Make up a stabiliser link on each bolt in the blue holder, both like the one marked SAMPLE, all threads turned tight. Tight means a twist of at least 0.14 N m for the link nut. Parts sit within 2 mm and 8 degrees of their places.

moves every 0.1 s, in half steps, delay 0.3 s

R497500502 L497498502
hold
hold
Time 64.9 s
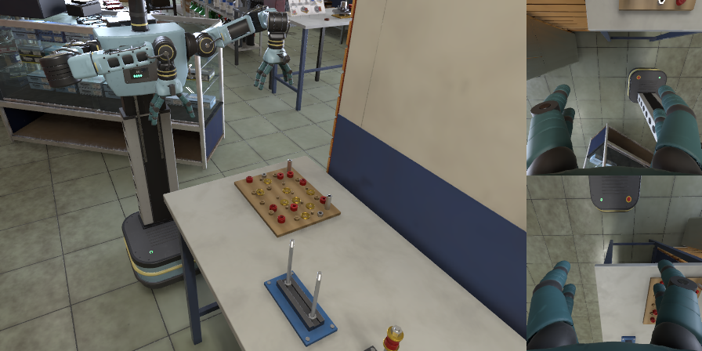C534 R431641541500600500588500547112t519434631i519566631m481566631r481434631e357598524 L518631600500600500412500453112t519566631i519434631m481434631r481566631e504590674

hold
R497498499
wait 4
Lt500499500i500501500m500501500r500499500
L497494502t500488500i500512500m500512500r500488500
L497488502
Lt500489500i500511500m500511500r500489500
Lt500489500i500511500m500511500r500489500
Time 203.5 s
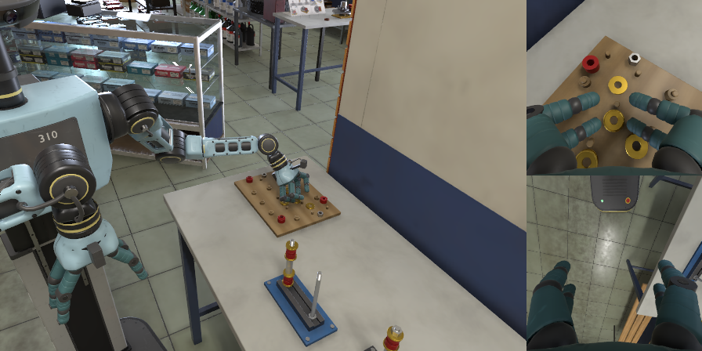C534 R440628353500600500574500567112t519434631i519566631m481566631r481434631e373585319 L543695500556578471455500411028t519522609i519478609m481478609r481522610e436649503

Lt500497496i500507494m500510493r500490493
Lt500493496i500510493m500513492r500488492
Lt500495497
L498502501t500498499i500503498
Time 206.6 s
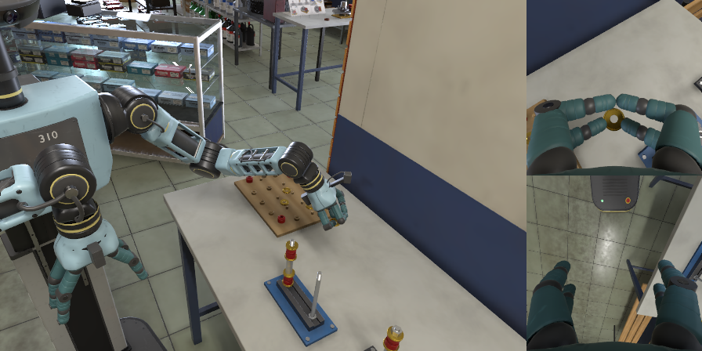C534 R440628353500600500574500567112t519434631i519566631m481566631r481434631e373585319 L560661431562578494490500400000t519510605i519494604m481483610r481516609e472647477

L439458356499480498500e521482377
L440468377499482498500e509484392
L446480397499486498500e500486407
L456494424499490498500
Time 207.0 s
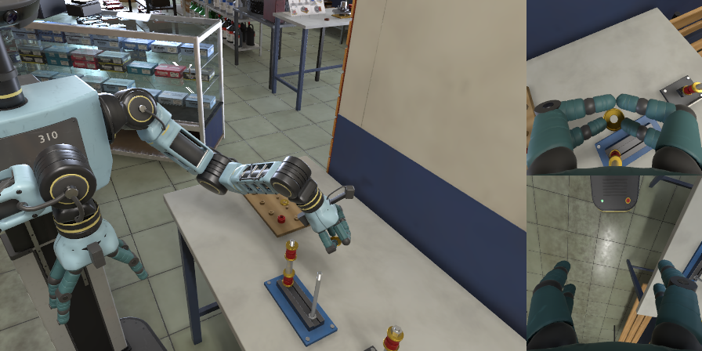C534 R440628353500600500574500567112t519434631i519566631m481566631r481434631e373585319 L555654409562578502502500400000t519510605i519494604m481483610r481516609e477646461

L467504448500494500500
L479506471500496500500
L489504486
hold
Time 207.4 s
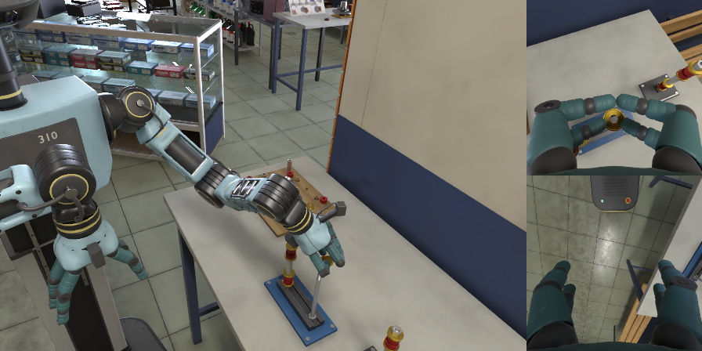C534 R440628353500600500574500567112t519434631i519566631m481566631r481434631e373585319 L546651390563578508512500401000t519510605i519494604m481483610r481516609e478644445

hold
hold
hold
hold
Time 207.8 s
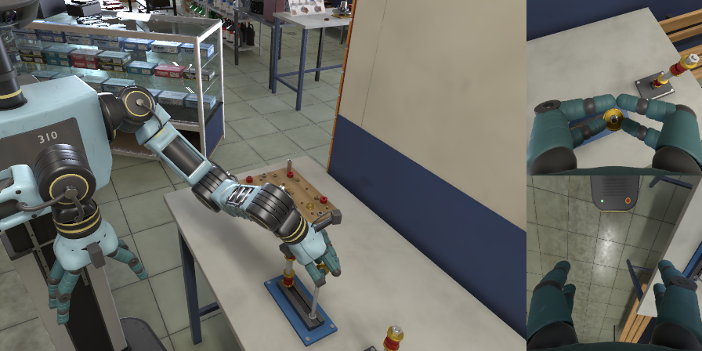C534 R440628353500600500574500567112t519434631i519566631m481566631r481434631e373585319 L544652388562578508513500401000t519510605i519494604m481483610r481516609e477644443

hold
L493498500
L490498499
hold
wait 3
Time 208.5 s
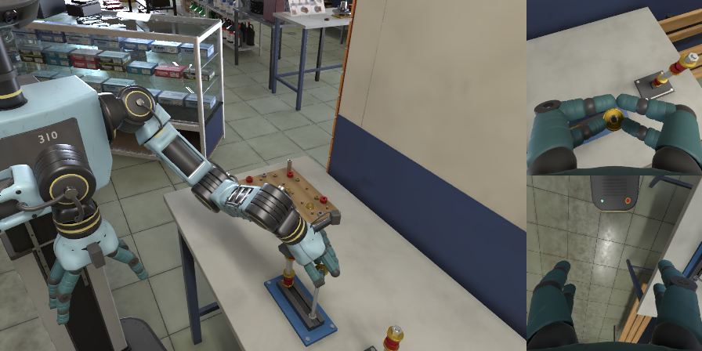C534 R440628353500600500574500567112t519434631i519566631m481566631r481434631e373585319 L544651387562578508513500401000t519510605i519494604m481483610r481516609e477644443

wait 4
L497504502
L497508502
L497510502
L497510502
L498510501
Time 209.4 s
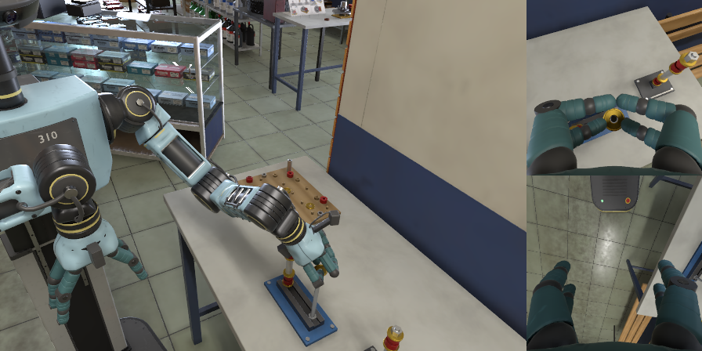C534 R440628353500600500574500567112t519434631i519566631m481566631r481434631e373585319 L543652387562578508513500401000t519510605i519494604m481483610r481516609e477644443

L497510499
L497516499t500501501i500498501m500510494r500491495
L496522500499500498500t500503503i500495504m500506497r500495498
L497526502500500493500t500505504i500492505m500503499r500498500
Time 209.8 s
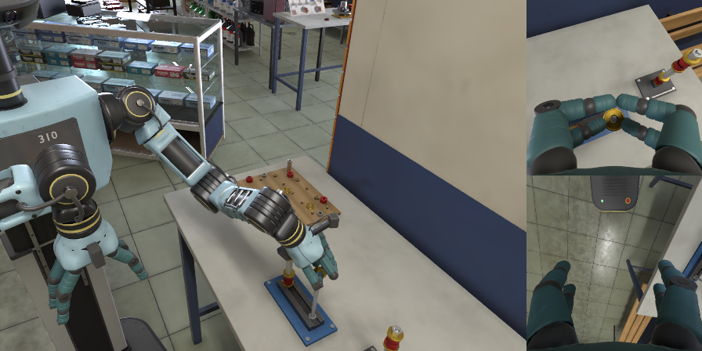C534 R440628353500600500574500567112t519434631i519566631m481566631r481434631e373585319 L543654388562578508513500401000t519510605i519494604m481483610r481516609e476645444

L496530500501500487500
L494528502502500480500r500497499
L493528500503500475500m500503499
L493528500502500470500r500496499
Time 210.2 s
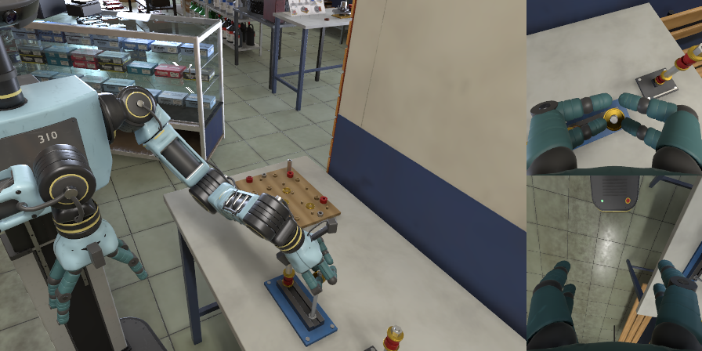C534 R440628353500600500574500567112t519434631i519566631m481566631r481434631e373585319 L543658388565576508513500401010t519514609i519488608m481483610r481517610e475647445

L492530498503500467500m500504499e470528517
L491542501503500467500r500495498e465530515
L491554501504500469500m500505498e457534511
L493572500r500495497e454532503
